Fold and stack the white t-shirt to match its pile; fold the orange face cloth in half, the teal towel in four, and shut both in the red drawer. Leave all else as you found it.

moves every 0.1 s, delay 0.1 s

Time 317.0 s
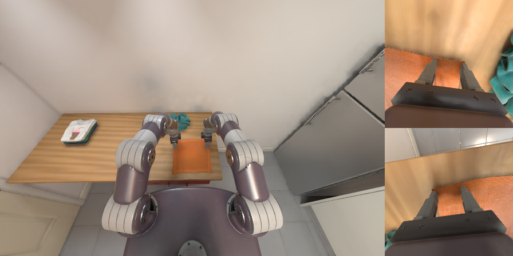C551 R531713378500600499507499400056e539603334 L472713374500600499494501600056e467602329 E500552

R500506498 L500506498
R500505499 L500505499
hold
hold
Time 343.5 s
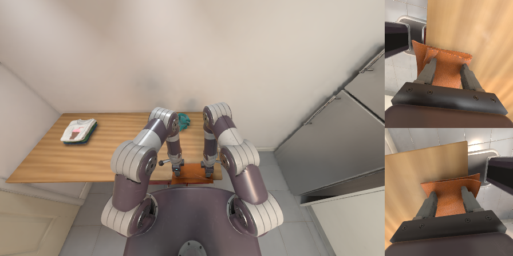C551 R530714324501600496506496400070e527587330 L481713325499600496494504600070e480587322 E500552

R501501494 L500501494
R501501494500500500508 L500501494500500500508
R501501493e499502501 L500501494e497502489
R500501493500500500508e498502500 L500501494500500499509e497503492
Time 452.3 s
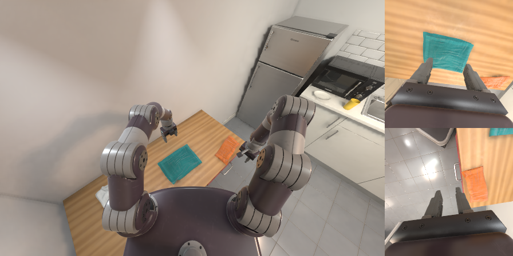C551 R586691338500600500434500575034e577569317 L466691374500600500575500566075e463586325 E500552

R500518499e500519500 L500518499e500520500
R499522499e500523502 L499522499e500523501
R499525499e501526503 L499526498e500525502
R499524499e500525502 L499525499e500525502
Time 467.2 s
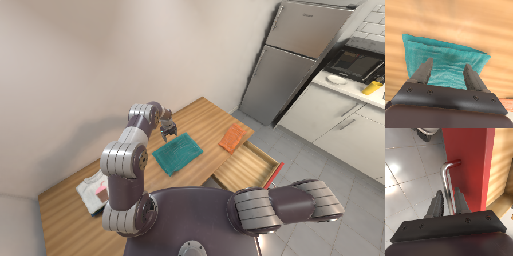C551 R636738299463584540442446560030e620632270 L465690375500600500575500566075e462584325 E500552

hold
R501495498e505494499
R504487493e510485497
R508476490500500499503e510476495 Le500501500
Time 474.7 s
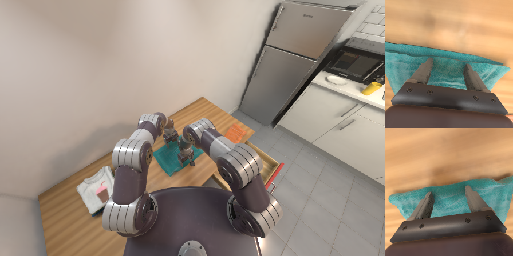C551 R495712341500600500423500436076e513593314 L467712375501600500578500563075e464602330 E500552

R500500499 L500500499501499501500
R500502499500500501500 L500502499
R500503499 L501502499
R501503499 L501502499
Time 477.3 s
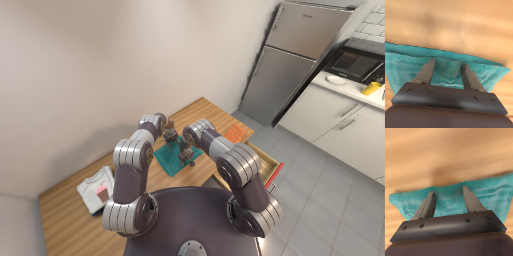C551 R494713341500600500423500436065e513594315 L466713376500600500577500564065e463604331 E500552

hold
hold
L500502499
R501502498500500499494 L500502499500500501494
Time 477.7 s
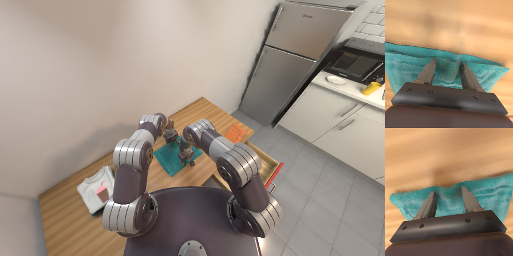C551 R494713342500600500423500436059e513594315 L466713376500600500577500564059e463604331 E500552

L500503499
R501503498500500500500
hold
R501503498500500500494 L500502498500500500494
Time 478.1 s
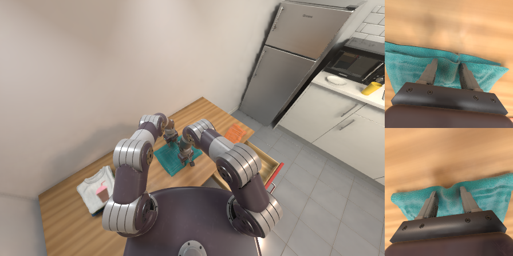C551 R494713342500600501423501436054e513594315 L466713376500600500577500564054e464604331 E500552

hold
L500503498
hold
R501502498499500500494 L500503498499500500494
hold
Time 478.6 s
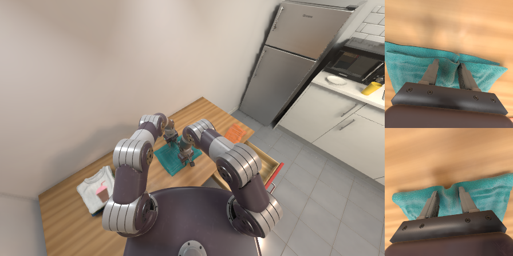C551 R494713341500600501423501436043e513594315 L466713376500600500577500564042e464603331 E500552

R502503499
hold
R501503498500500499494 L500502498500500500494
hold
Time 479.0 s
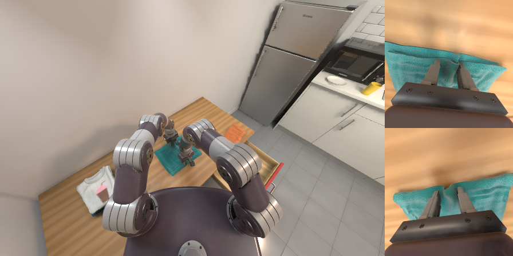C551 R494713342500600500423500436037e513594315 L466713376500600500577500564037e464603331 E500552

L500503499
hold
R501503498500500500494 L500503498500500500494
hold
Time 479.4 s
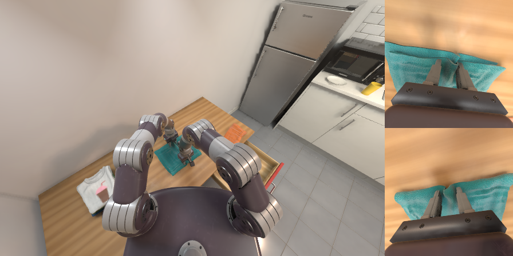C551 R494713341500600501423501436031e513594315 L466713376500600500577500564032e464603331 E500552

hold
hold
R501503499499500500493 L500503498499499500493
hold
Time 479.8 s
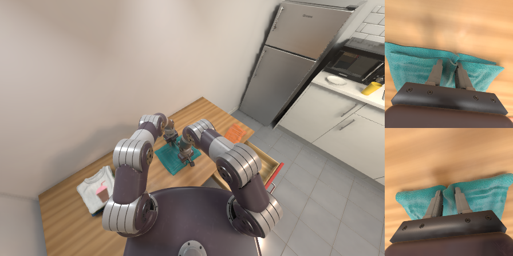C551 R494713341500600501423500436026e513594315 L466713376500600500577500564027e463603331 E500552

L500503498
hold
R501502498500500500494 L500503498500500500493
hold
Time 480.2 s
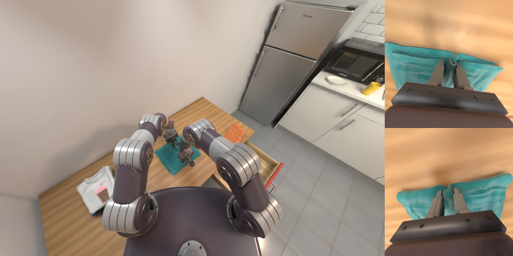C551 R494713341500600500423500436021e513594315 L466713376500600500577500564021e463603331 E500552

R501503498
hold
R502503498500500499490 L500503498499500500490
R502503498500500499490 L500503498499500500490
R501503498499500500493 L500503498500500500493
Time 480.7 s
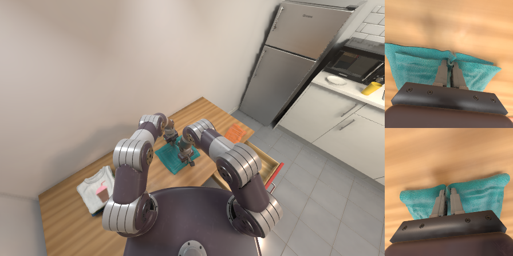C551 R494713342500600501423501436014e513594315 L466713376500600500577500564014e464604331 E500552

R501503498499500500493 L500502498500500500493
R502503498500500500495 L500503498500500500495
R502503498500500500495 L500503498500500500495
R502503498500500499495
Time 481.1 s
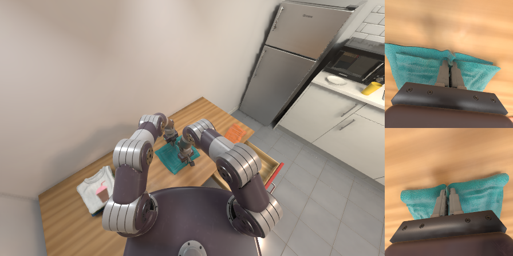C551 R494713342500600501423500436010e513594315 L467713376500600500577500564009e464603330 E500552

hold
hold
hold
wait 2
R501496498 L500496499
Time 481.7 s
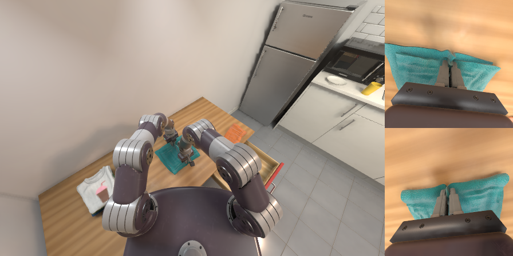C551 R494713342500600501423501436010e513594315 L467713376500600500577500564009e464603330 E500552

R501488498499500500500 L500488499
R501481497 L500480499
R501475498 L500474499
R501473498 L500472498
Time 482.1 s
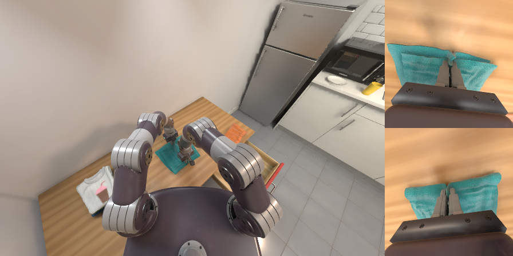C551 R494707341500600500423500436009e514588313 L467707375500600500577500564008e464597328 E500552

R501473499 L501473499
R501474499 L501473500499500501500
R501474500 L500473501
R501474500 L500473501
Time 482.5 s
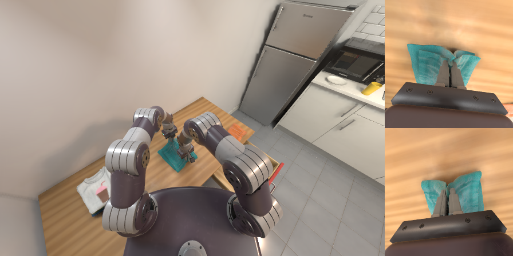C551 R495696341500600500423500436009e516579310 L466696375500600500577501564008e464588326 E500552

R501473499 L500474499
R500473498 L501474499
R500475498499500500500 L501474499
R501479499 L501478499
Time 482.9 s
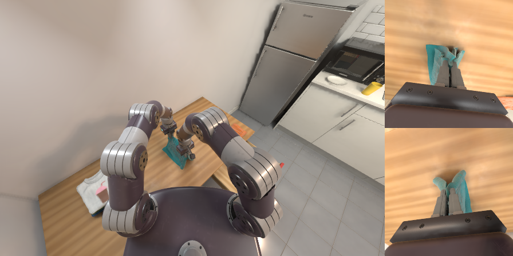C551 R494685341500600500423500436009e519571307 L466685376499600499577501564008e463581324 E500552

R501484500 L500483500
R501491499 L500491500
hold
hold
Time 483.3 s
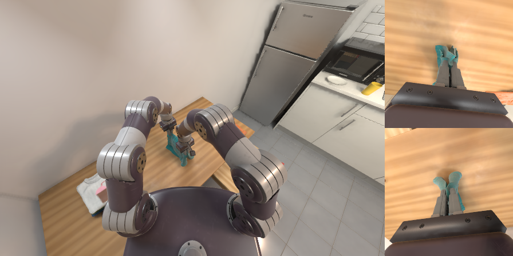C551 R495680341500600500423500436009e520568306 L466680376499600499577501564008e463578323 E500552

hold
hold
hold
hold
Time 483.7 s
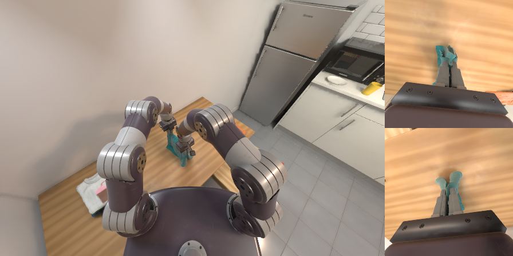C551 R495680341500600500423500436009e520568305 L466680376499600499577501564008e463578323 E500552

hold
hold
hold
hold
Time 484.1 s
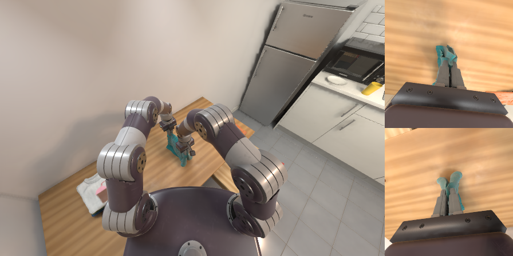C551 R495680341500600500423500436009e520568305 L466680376499600499577501564008e463578323 E500552

hold
hold
hold
hold
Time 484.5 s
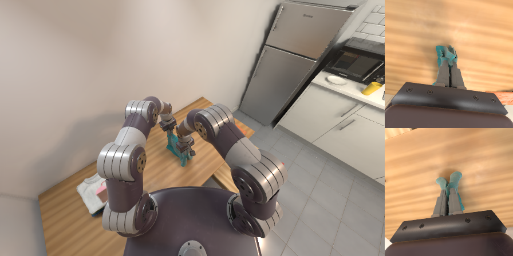C551 R495680341500600500423500436009e520568305 L466680376499600499577501564008e463578323 E500552

hold
hold
hold
hold
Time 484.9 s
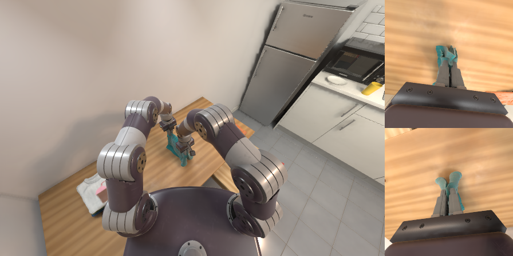C551 R495680341500600500423500436009e520568305 L466680376499600499577501564008e463578323 E500552

hold
hold
hold
hold
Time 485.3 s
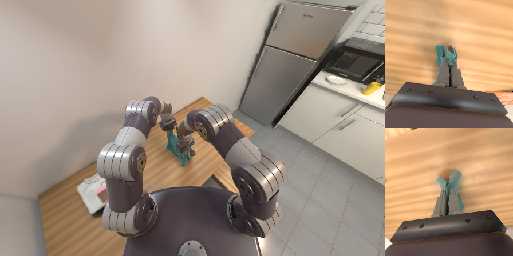C551 R495680341500600500423500436009e520568305 L466680376499600499577501564008e463578323 E500552

hold
hold
hold
hold
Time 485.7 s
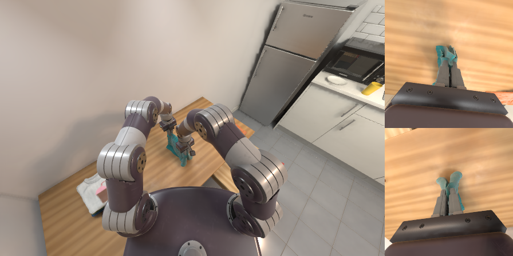C551 R495680341500600500423500436009e520568305 L466680376499600499577501564008e463578323 E500552

hold
hold
hold
hold
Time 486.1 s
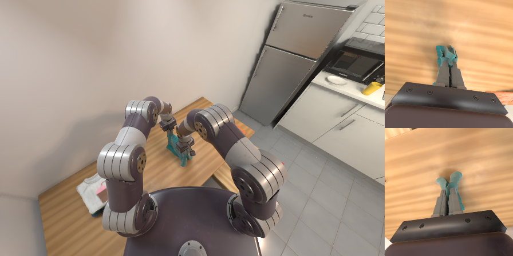C551 R495680341500600500423500436009e520568305 L466680376499600499577501564008e463578323 E500552

hold
hold
hold
hold
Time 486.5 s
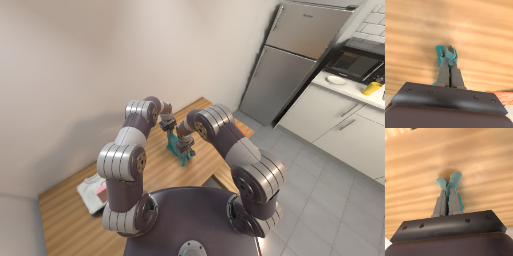C551 R495680341500600500423500436009e520568305 L466680376499600499577501564008e463578323 E500552

hold
hold
hold
hold
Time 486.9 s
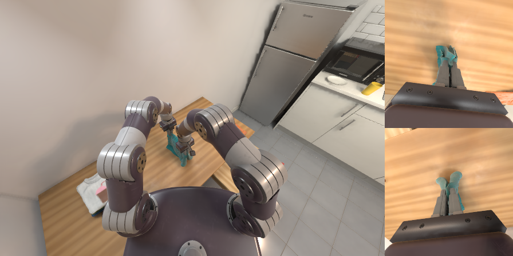C551 R495680341500600500423500436009e520568305 L466680376499600499577501564008e463578323 E500552

hold
hold
hold
R501498499 L500498499
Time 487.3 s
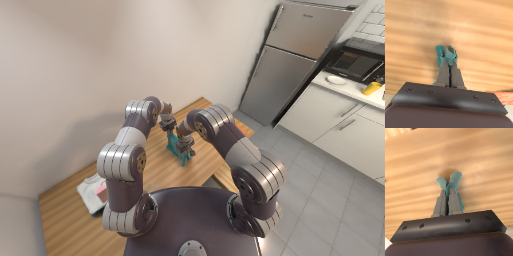C551 R495680341500600500423500436009e520568305 L466680376499600499577501564008e463578323 E500552

R502495501500498500500 L499494498500497500500
R504491502500494500500 L497490496500494500500
R506486503500491500500 L495486494500491500500
R507482505500489500500 L495482493500489500500
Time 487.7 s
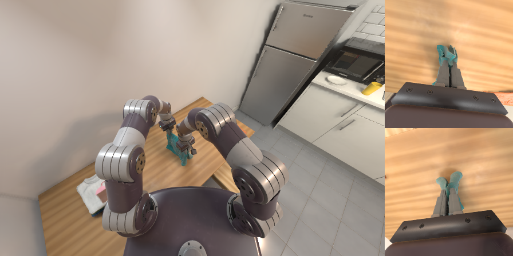C551 R496677342500600500428500431009e522566305 L465677375500600499572501569008e463575321 E500552

R510482508500488500500 L497482494500488500500
R513484510500488499500 L499483497500488500500
R516489514500488499500 L503488500500488500500
R518493517500487500500 L507493502500487500500
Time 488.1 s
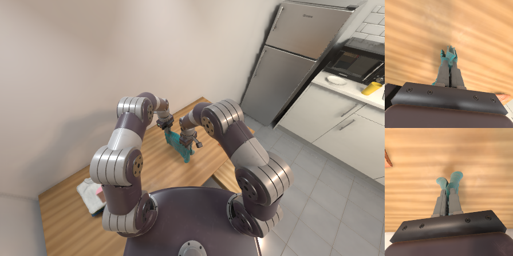C551 R501670347500600500441500419009e526563306 L464670374500600499559500581008e462571319 E500552

R520497518500487500500 L509497502500487500500
R520498519500488500500 L510498502500488500500
R519499519500488500500 L511499502500488500500
R519499519501488500500 L511499502500488500500
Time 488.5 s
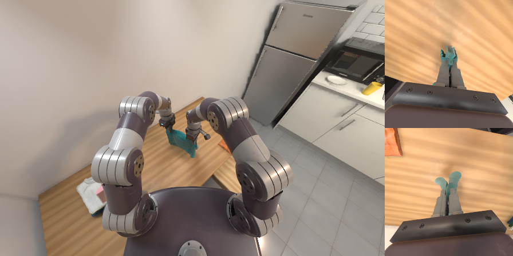C551 R509669355500600499456499410009e530564310 L468670375500600499544501590008e464572319 E500552

R519499519501488500500 L511499501501487500500
R518499519501487500500 L511498501501487500500
R517499519500487499500 L511498501500488500500
R517499520501488499500 L512498501500488500500
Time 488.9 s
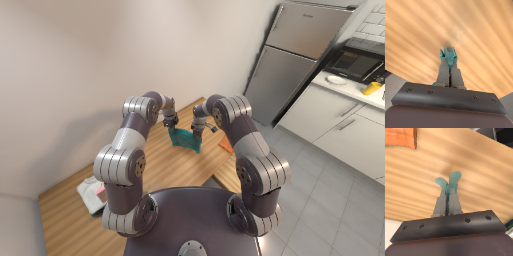C551 R516669364500600499473499404009e533567315 L473669376500600500527500596008e466572319 E500552

R517499520501488500500 L512499501500487500500
R516498520501488500500 L513499501500488500500
R516498519500488500500 L513499501500488500500
R515499519500488500500 L513498501501488500500
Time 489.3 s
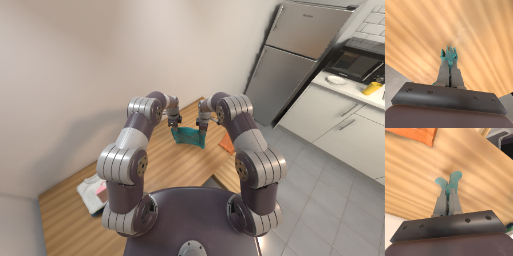C551 R523669373500600499490499401009e537570319 L478669377500600500510500600008e469573320 E500552

R512499516501489500500 L511498500501490500500
R509499512501492500500 L508499500500492500500
L504499499
R501499501
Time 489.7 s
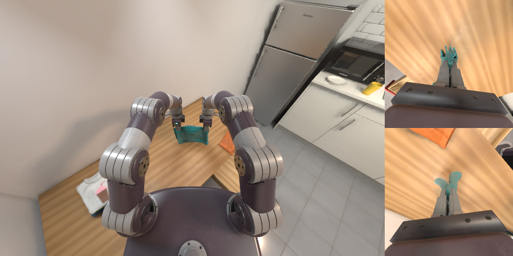C551 R526669378500600500501500400009e539572322 L482669377500600500498500600008e471574320 E500552

R500499499500499500500
L500499499
R500499499
L500499499500499500500
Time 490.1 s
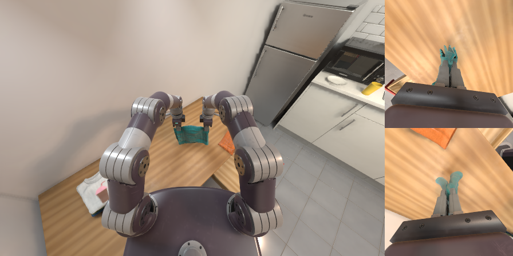C551 R527669378500600500502500400009e539573322 L482669377500600500498500600008e471574320 E500552

hold
R499498499
hold
hold
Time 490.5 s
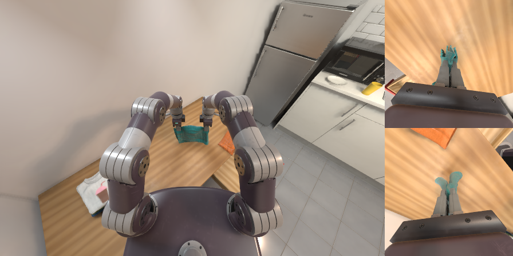C551 R526669378500600500502500400009e539573322 L482669377500600500498500600008e471574320 E500552

hold
hold
hold
hold
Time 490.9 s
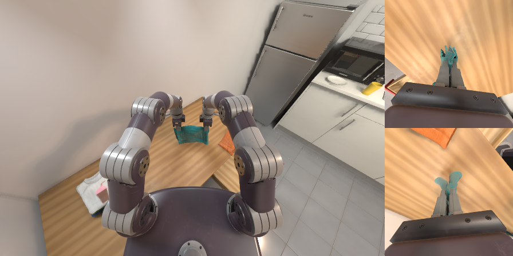C551 R526669378500600500502500400009e539573322 L482669377500600500498500600008e471574320 E500552

hold
hold
hold
hold
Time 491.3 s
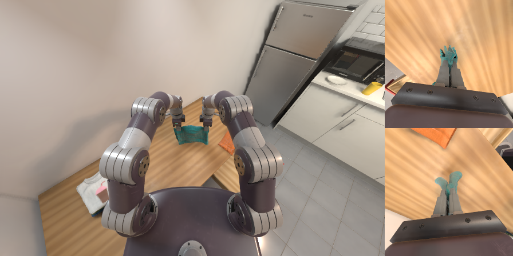C551 R526669378500600500502500400009e539573322 L482669377500600500498500600008e471574320 E500552

hold
hold
hold
hold
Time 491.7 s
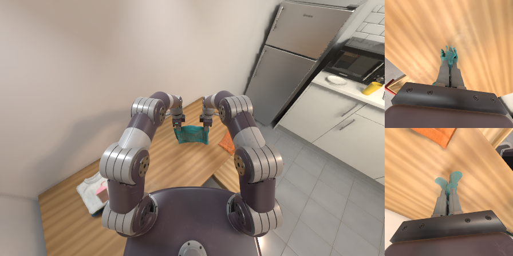C551 R526669378500600500502500400009e539573322 L482669377500600500498500600008e471574320 E500552

hold
hold
hold
hold
